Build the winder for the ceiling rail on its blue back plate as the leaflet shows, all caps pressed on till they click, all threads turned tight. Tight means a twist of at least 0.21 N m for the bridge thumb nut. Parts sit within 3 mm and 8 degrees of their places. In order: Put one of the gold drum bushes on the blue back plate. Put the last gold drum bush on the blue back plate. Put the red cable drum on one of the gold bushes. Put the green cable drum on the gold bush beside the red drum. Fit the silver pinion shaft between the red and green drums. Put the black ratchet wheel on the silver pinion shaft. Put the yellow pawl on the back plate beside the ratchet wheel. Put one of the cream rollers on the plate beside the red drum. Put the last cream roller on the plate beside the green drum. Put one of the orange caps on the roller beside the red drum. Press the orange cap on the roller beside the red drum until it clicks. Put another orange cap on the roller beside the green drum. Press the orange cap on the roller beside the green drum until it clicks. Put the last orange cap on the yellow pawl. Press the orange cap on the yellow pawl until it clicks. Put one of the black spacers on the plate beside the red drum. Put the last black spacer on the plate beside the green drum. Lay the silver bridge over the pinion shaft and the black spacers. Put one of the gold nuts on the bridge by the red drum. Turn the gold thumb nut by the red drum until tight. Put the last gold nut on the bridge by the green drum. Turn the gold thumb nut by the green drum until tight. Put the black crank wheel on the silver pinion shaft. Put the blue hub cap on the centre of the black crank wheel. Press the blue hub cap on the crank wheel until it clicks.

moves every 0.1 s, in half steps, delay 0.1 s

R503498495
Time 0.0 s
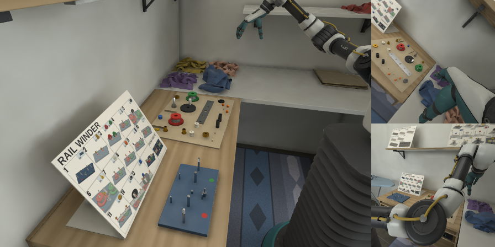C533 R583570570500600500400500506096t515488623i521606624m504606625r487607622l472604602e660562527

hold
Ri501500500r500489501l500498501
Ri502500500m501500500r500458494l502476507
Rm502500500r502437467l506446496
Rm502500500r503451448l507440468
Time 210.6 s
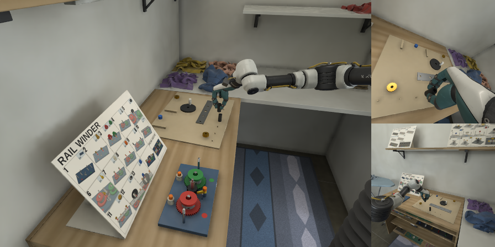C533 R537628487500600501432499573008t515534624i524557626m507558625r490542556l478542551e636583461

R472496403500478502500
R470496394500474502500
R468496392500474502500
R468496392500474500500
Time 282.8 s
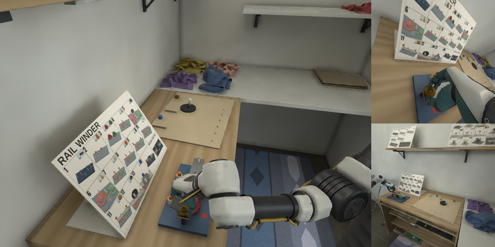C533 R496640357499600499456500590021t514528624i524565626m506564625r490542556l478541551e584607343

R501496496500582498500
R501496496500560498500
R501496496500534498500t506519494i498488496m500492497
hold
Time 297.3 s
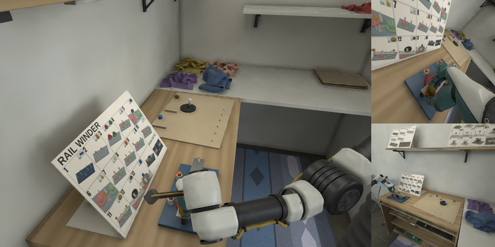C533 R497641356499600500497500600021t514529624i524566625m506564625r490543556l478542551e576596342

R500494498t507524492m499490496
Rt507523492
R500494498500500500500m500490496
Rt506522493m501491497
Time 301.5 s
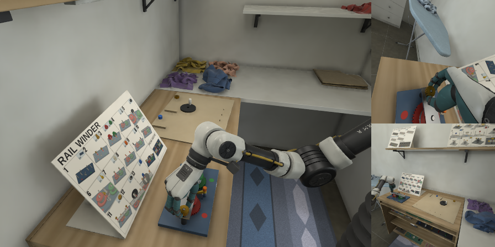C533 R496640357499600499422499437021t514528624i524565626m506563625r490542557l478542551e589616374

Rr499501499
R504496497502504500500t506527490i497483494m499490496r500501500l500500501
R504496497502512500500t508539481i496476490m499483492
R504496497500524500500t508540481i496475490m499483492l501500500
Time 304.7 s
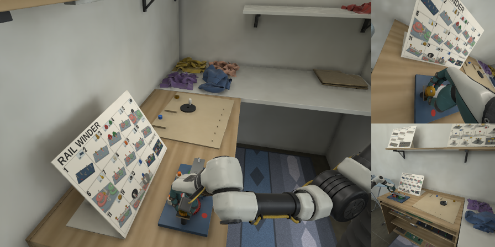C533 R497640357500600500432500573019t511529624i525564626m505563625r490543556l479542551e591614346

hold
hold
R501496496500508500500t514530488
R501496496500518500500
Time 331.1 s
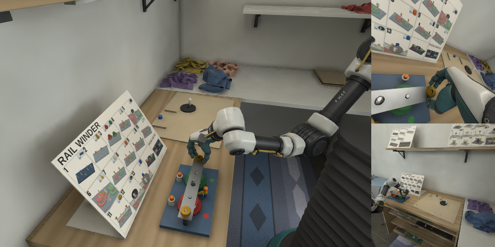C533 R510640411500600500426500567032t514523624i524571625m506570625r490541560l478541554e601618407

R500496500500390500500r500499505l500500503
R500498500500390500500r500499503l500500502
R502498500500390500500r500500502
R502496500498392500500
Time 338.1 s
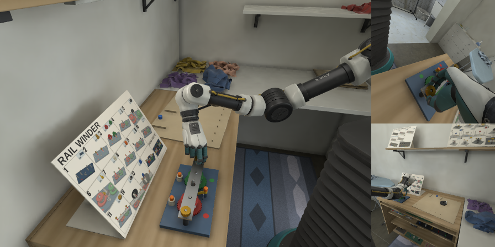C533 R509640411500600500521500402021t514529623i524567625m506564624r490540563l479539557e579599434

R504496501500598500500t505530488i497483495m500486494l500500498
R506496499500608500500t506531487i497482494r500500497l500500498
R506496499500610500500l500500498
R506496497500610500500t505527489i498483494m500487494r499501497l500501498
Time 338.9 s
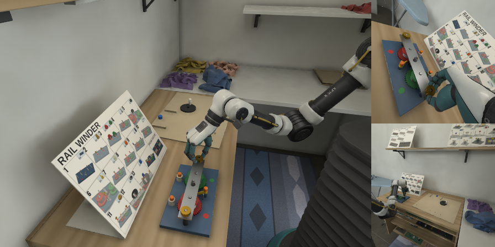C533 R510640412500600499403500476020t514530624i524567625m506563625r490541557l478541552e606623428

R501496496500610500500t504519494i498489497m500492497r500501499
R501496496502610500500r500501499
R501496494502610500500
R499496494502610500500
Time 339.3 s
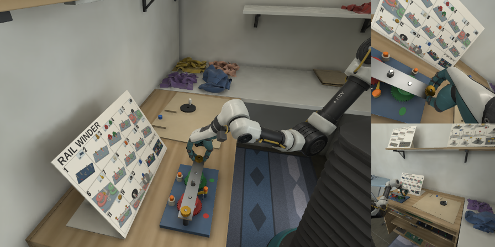C533 R510640411500600499415501552021t514529624i524566625m506563625r490542556l478541551e604620410

R499496494502610500500t505520494i498490497m499493497
R499496494502610500500t506521493
R497496496502606500500i498490497m500492497
R497496496500590500500t506522493i498489497
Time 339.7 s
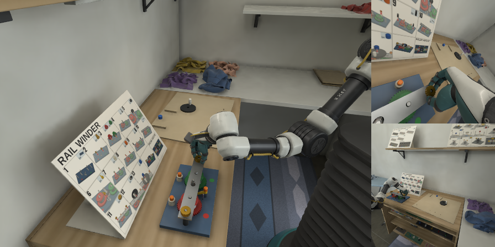C533 R510640411500600499477501597021t514529624i524566625m505563625r490542556l478541551e591607402

R498496498500568500500t506524491i498488496m500491496
R500494500500538500500t507525491m500490496
Rt507524491
R498494500500504500500t507525491i498487496
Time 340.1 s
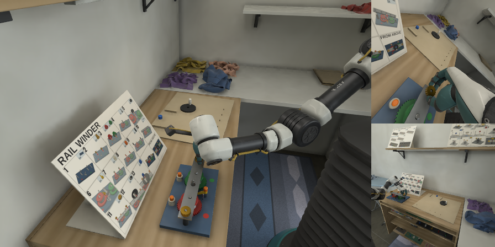C533 R510640411500600499517501599020t514529624i523566625m506563625r490542556l478541551e585599400

hold
hold
R498496500500498502500t505519494i499490497m500493497
R498496500500494502500t502506498i500497499m500497499
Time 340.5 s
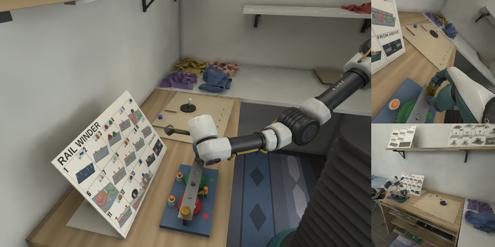C533 R510640410500600499518501598020t514529624i523566625m506563625r490542556l478541551e584598400

R498494500500474502500t500499500i500501500m500501500
R498496500500450502500t500497500i500503500m500503500
R500496500500422502500t500496500i500505500m500505500
R502496500500402500500i500503500
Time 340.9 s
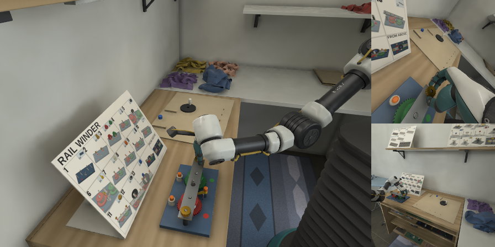C533 R510640411500600499500501600026t513526624i524568625m505566625r490542556l478541551e588604401

R506496499502394502500i499500500
R504496501502392502500t501499500i500499500m500502500r500499502l500499501
R504496501500390502500r500497503l500499504
R502496502500392502500i500501500m501501500r500499506l500499503
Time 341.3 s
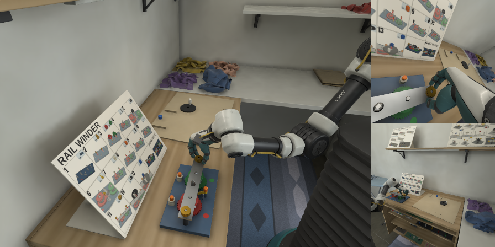C533 R510640411500600499432501574031t514524624i523570625m505569625r490542557l478541551e602618407

R502498500500392502500r500499504l501499506
R500498498500392500500
R500496498500392500500m500501500r500500502l501499504
R500496500500392500500r500500502
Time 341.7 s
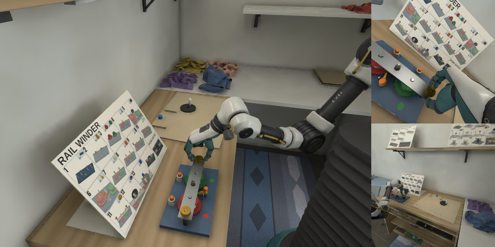C533 R510640411500600500400500504032t514523624i523571625m506570625r490540562l479539558e606623422

R502496500498390500500r500500502
R502496500498392498500r500500502
R500496500498392498500r500500502
R500496500498392498500
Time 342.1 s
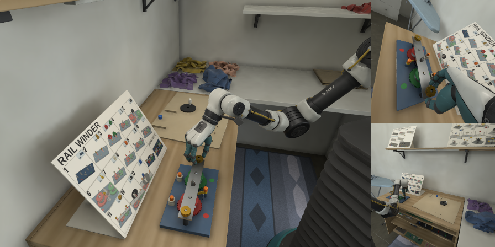C533 R510640411500600501434500425033t514523624i523571625m506571625r490540565l479539560e597616442

R500496500500392500500
R502494498500394500500t501503500i500496500m500496500
R501494496498410498500
R504492497498432498500t500503500i500496500m500496500
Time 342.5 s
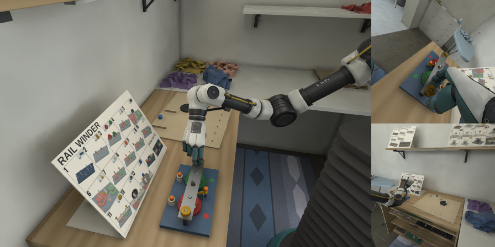C533 R509640411499600501495501400031t515524624i523570625m506570625r490540566l479539560e585605439

R504494499500462500500t500503501i501500500m500496501
Ri500501500m500496501
R504496501500498500500t500504499i500496499m500498499
R504496501500504500500t502517494i499489497m500493496r500501498l500500498
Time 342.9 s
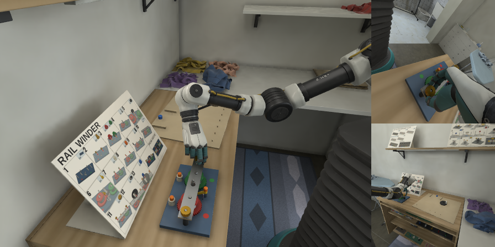C533 R509640411500600499527499404025t515527625i524569625m506565626r490540566l479539560e578597433

R504496499502524500500t503527490i498485496m499488494r500500497
R504496499502550500500t503530488i498484495m499485493r500500497l501500497
R504496501500578500500t503525491i498486496m500487495r500500497
R504496501500598500500t504527490i498484496m500486495r500500497l501501497
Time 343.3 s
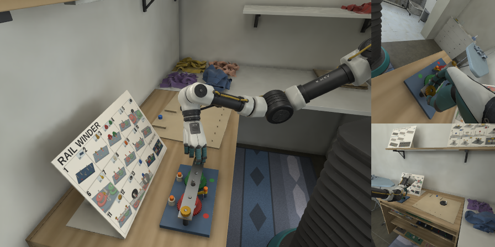C533 R509640411500600500510500400021t515530624i524567625m505564624r490540563l479539557e582602436

R504496499500606500500t504528489i497484495m500485494r500500497
R504496499500608500500t505530488i497483495m499484493r500500497l500500498
R504496497500610502500r500500497l500500498
R504496497500610502500t505528489i497484495m500486494l500500498
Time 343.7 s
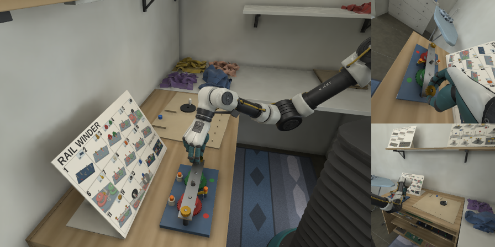C533 R510640411501600500441500420021t514530624i524566625m506564625r491540560l479540554e597615442

R504496497500610500500t504526490i497486495m500488494r499501498l500501498
R502496498500610500500t504523491i497487496m500489495
R502496498502608500500t504522493i498488497m500490496l500501499
R502496498502608500500t503522493r500502499l500501499
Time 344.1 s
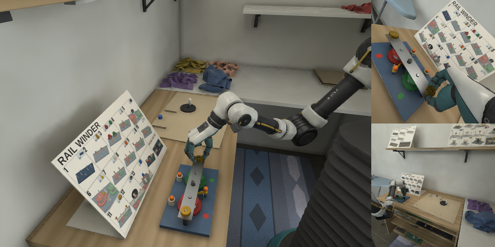C533 R510640411500600498401500486021t515529624i524566625m505563625r490541557l479540552e606623428

R502496498502610500500t503522493
R501496496502610500500t503521493i498489497m500491497
R501496496502610498500t503520493i498490497m500492497
R501496496502610498500t503519494i498491497m500493497
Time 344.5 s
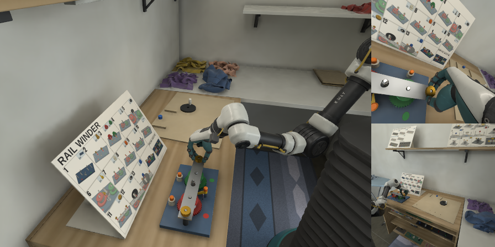C533 R510640411499600498426500568021t514528624i524565625m506564625r490542556l478541551e602618407

R499496496502610498500t504518494i498492497
R499496496502606498500t505520494i498491498
R500496498502590498500t506523492i498490497m500491496
R502496498502568498500t506527490i498488496m499489495
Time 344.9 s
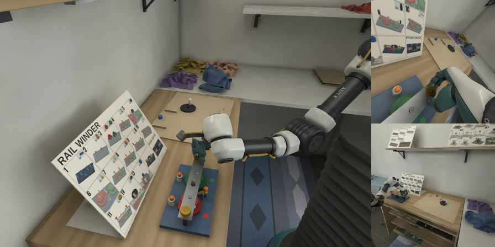C533 R510640411499600499486501599022t513528624i524565625m506564625r490542556l478541551e591607402

R502494498500538498500
hold
Rt506528490i498486496m500488495
hold
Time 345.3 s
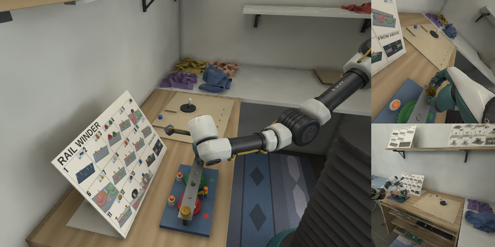C533 R510640411499600500518501598021t514529624i524565625m505564625r490542556l478541551e585599400

Rt505521493i499490497m500491496
Rt501507498i499496499m500497499
R500496500500494500500t500499500i500501500m500501500
R500496500500474500500t500497500i500503500m500503500
R502496500500448500500t500496500i500505500m500505500
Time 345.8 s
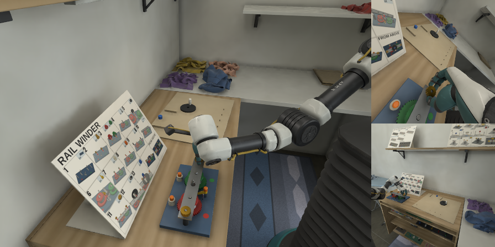C533 R510640411499600500517501599023t513527624i524566625m505564625r490542556l478541551e585599400

R504496499502420500500i500503500m500503500
R506496499502402500500
R506498499500394500500t501499500m500501500r500499502l500499501
R504496499500392500500m501501500r500499504l500499503
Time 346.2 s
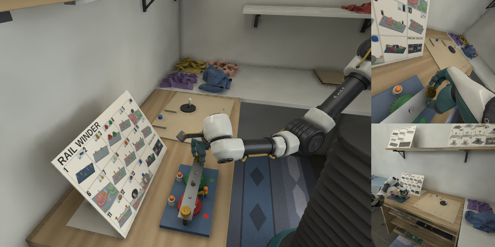C533 R510640411500600499456501590031t513523624i524570625m505569625r490542556l478541551e599615405

R502496500502392502500i500501500m501502500r500497505l501497504
R500496502500392502500r500499506l501499505
R500498502500392502500
R500496500500392500500r500501503l500500502
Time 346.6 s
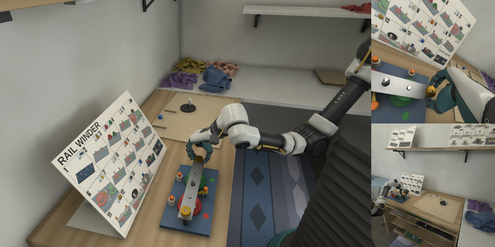C533 R510640411500600500406500533033t514523624i524571625m506571625r490540563l479539556e606623418

R502496500500390500500r500500502l500500502
R502496498498392500500r500500502
R502498498498392500500l500500502
R500496500500392500500
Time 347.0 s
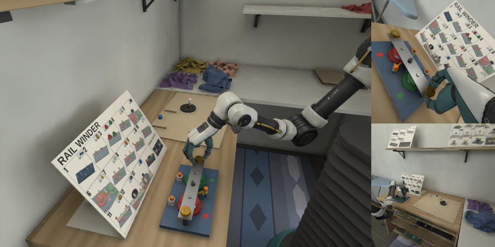C533 R510640411499600500410500457033t514523624i524571625m506571625r490540566l479539559e603621437

R500496500500390498500
R500494500498392498500
R502494500498392498500
R502494500500394498500t501504500i500495500m500496500
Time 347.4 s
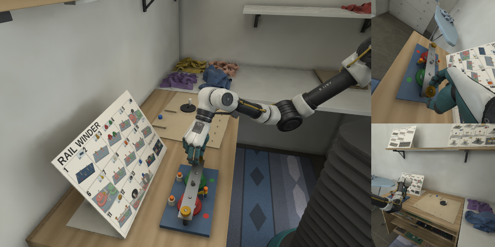C533 R509640411499600501458500409033t514523624i524571625m506571625r490541566l478539560e593613442

R502494498500410498500
R504492497498432500500i500495500m500496501
R504494499500462500500t500503501i500500499m500496501
R504494501500486500500i500501500m500496500
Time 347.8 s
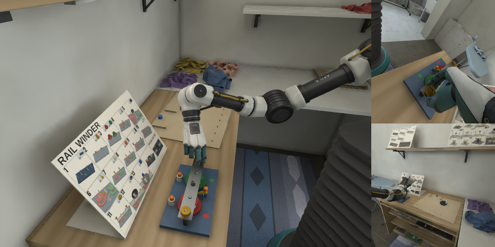C533 R509640411499600499521500402026t515526624i524568626m506567625r490541566l478539560e579599434

Rt500504500
R504496499500504500500t501514496i499490498m500492497r500500499l501500499
R504498499502524500500t503528489i498483495m500485493r500500497l501500497
R504496499502550500500t503529488i498484495m500484492
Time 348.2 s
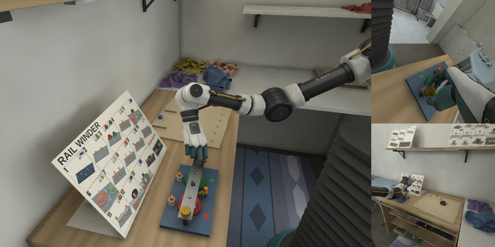C533 R509640411500600499525499403022t515529624i524567625m506565626r490541565l479539559e579599434

R504496501500578500500t504527490r500500497l501500497
R504496501498598500500t504528489i497484495m499484493r500500497
R504496501498608500500r500500497l500500498
R504496499500610500500t504525490i497486496m499485494r500500497l500500498
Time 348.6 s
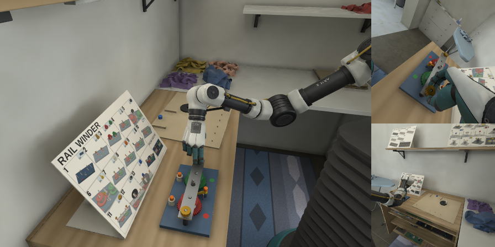C533 R509640411500600500476500403021t514530624i525567625m507564625r490540562l480539556e589609441

R504496497500610500500t504523492i497487497m499486495r500500497l500500498
R504496497500608500500t504522493m499487495l500501498
R504496497500610500500t504521493i498488497m499488495r500501498l500501498
R504496497500610502500t503519494i499489497m499490496
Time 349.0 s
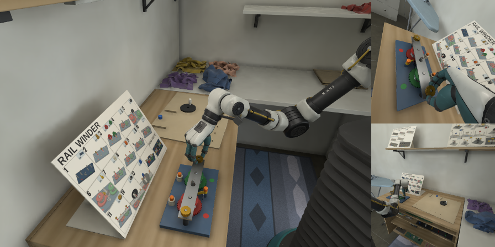C533 R510640412501600499410500457021t515529624i524567626m506564626r490540558l479540553e604622433

R504498497502610502500t502517495i499491498r499501498l500501499
R503496495502610500500t502516496i499492498m500492497r499501499
R501496496502610498500t502515496l500501499
R501498496502610500500r500502499
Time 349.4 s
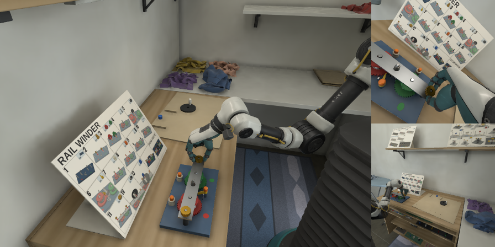C533 R510640411500600499406500534022t515528624i524566626m506563626r490542557l478541551e605622414

R501496496502610500500t502515496i499493498m500493497
R501496496502610500500t503514496i499494499l500501500
R499498494502610500500
R499496496502606500500i499495499m500494498
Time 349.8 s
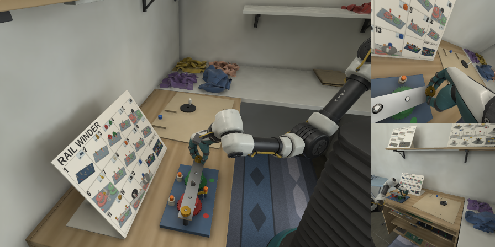C533 R510640411500600499450501586022t514527625i524566626m506563625r490543556l478542551e599615405

R499496496500590500500
R499496496500568498500t505517495i499494498m499493497
R500496498500538498500
R500496498500514500500m500491497
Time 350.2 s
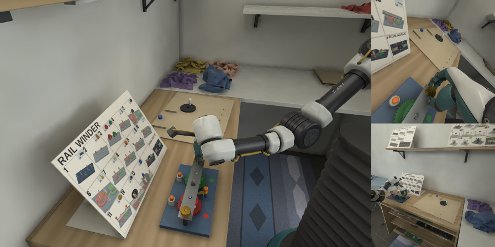C533 R510640411500600500515500599022t513528624i524566626m506564626r490543556l478542551e585599400

Rt506520494i498491497m500490496
Rt506523493i498490497m500489496
Rt504517495i499492498m500491497
R500496500500498500500t501506499i500497500m500497499
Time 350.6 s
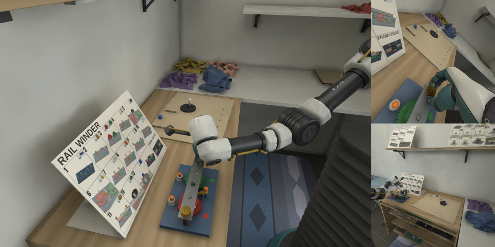C533 R510640411500600500518500598021t514528624i524566625m506564625r490543556l478542551e584599400

R500496500500494500500t499499500i500501500m500501500
R500496500500474500500t499497500i500503500m500504500
R500496498500450500500t500495500i500505500m500505500
R504496499500422500500m500504500
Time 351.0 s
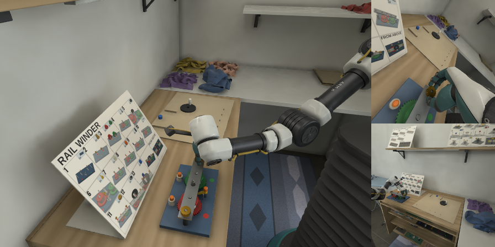C533 R510640411500600500510500599026t513526624i524567626m506566626r490543556l478542551e586601401

R506496499500402502500t500498500m500504500r500499501l500500501
R506496499500394502500t501500500m500502500r500498503l501498503
R504496499500390502500i499500500r500497504l501497504
R502496502500392502500r500499506l500499503
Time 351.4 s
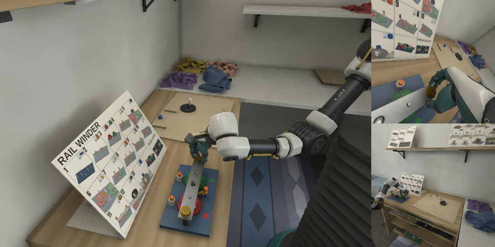C533 R510640411500600499440501580033t514523624i524571626m506571626r490542558l478541553e602618407

R500498502502392502500l500500502
R500496500502392502500r500500502l500500502
R500496500500392500500r500500502
R502496500498392500500r500500502l500500502
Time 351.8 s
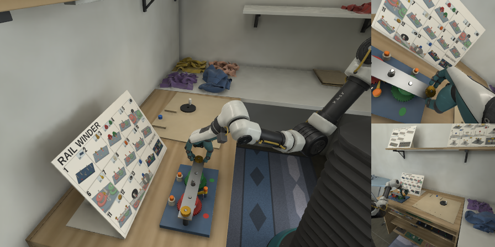C533 R510640411500600500401500514033t514523624i524571626m506571626r490541563l478540556e606624422

R502496500498392500500r500500502
R502496500500392500500r500500502l501500502
R500496498500392500500
R500496498498392498500
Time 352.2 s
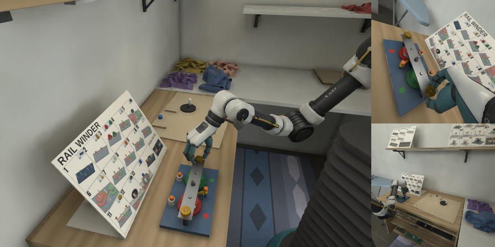C533 R510640411499600501420500439033t515523624i524571626m506571626r490541566l478540558e600619440

R500496500498392498500l500499501
R500494500500390498500
R500494500500394498500t500505500i500494500m501494500
R502492498498410498500
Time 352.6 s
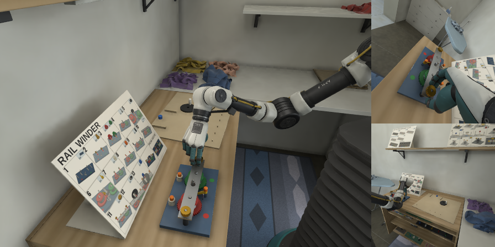C533 R509641411499600501487501401033t515523624i524571626m506571626r490541566l478539559e585605438

R504494497498434500500t500505500i500493500m500494500
R504494499500462500500t501500500i500497499m500499499
Rt502514496i499491497m500493497r500500499l501501499
Rt503527490i498485495m499488494r500500497l501500497
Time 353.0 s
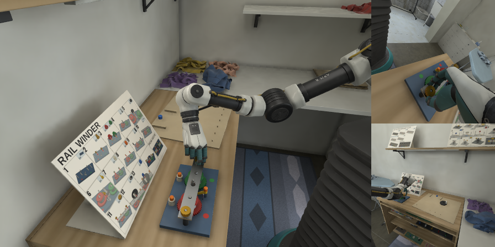C533 R509640411500600499527499404024t515527625i524567626m506565625r490541566l478539559e578597433

R504496501500504500500t503532487i497481494m499485493l501500497
R504494501500524500500r500500497
R504494501502550500500i497480493m500486494r500500497l501500498
R504494501502576500500t505529489i498481494m500487495l500500498
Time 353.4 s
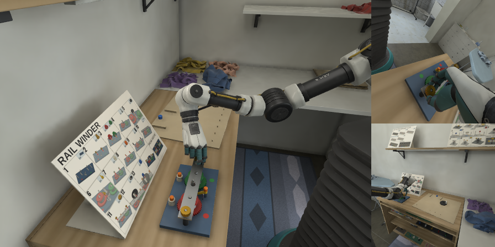C533 R509641411500600499517499401020t513530624i524567626m506563624r490541563l479539556e582602436

R504496501500596500500t505525491i498483495m500489496r500500497l500500498
R506496501500606500500t505522492i497486495m500490496l500500498
R506496499500610500500t505519494i497487496m500491497r500501497l500501498
R506496497498610502500t505516496i498489497m500493498l500501498
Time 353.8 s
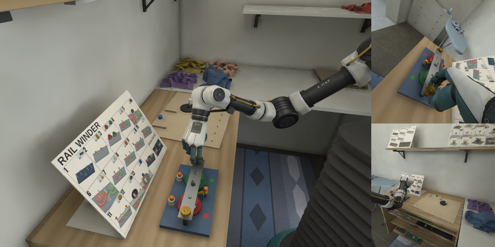C533 R509641411500600500460500408020t512530624i525566626m506564625r490540560l479539554e593612442

R506496497498610502500t505515496r500501498
R506496497500610500500t505515496m500494498r499501498l500501499
R504496497500612500500t505513496i498490497
R503496495500610500500m500495498r500501499l500501499
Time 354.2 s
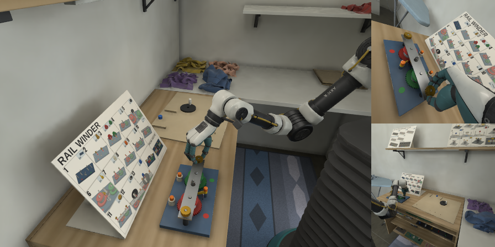C533 R510641412500600499404500474021t514529624i525566626m506564625r490542557l478541552e606623429

R503496495500610500500r500501499
R503496495502612500500t504517495i497489497m500494498
R501496494502610500500t505521493i497488496m500493497
R501496494502610502500t505522493i497487496m500492497
